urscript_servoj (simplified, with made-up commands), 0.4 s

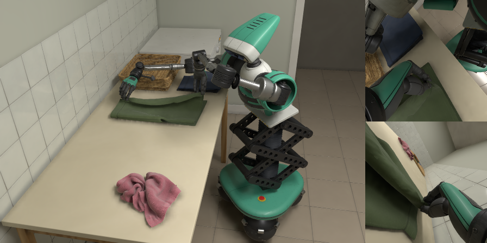R joints 81 52 -48 55 129 -59 -92, 730 -344 62, 55 29 -79, 30 81 50, 1, tips 15 36 126, 20 53 126, 2 51 128, -13 47 122, -27 49 109. L joints 131 -8 -91 91 117 -78 -26, 332 -167 95, 27 40 -88, 48 74 48, 0, tips 16 -41 124, 22 -55 127, 8 -54 126, -13 -47 122, -27 -49 110. Torso joints 117. Base. Camera 1066 1572 1046, -28 -81 -52, -93 35 -4
right: servoj([1.4102, 0.9134, -0.8434, 0.9596, 2.2489, -1.0291, -1.6120])
right: rq_move(252)
right: set_thumb([0.015, 0.036, 0.126])
right: set_index([0.020, 0.053, 0.126])
right: set_middle([0.002, 0.051, 0.128])
right: set_ring([-0.013, 0.047, 0.122])
right: set_little([-0.027, 0.049, 0.109])
left: servoj([2.2925, -0.1362, -1.5897, 1.5860, 2.0370, -1.3622, -0.4546])
left: rq_move(255)
left: set_thumb([0.016, -0.041, 0.124])
left: set_index([0.022, -0.055, 0.127])
left: set_middle([0.008, -0.054, 0.126])
left: set_ring([-0.013, -0.047, 0.122])
left: set_little([-0.027, -0.049, 0.110])
set_torso([0.117])
set_base([0.000, 0.000, 0.0000])

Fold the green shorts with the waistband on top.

right: servoj([1.3648, 0.8982, -0.8012, 0.8981, 2.3323, -1.0742, -1.7396])
right: rq_move(255)
right: set_thumb([0.017, 0.061, 0.116])
right: set_index([0.020, 0.038, 0.120])
right: set_middle([0.004, 0.041, 0.122])
right: set_ring([-0.013, 0.047, 0.121])
left: servoj([2.2289, -0.2280, -1.6062, 1.5505, 1.9450, -1.3771, -0.3993])
left: set_thumb([0.021, -0.083, 0.100])
left: set_index([0.019, -0.029, 0.114])
left: set_middle([0.005, -0.040, 0.118])
left: set_ring([-0.012, -0.047, 0.122])
set_base([0.000, 0.000, -0.0003])
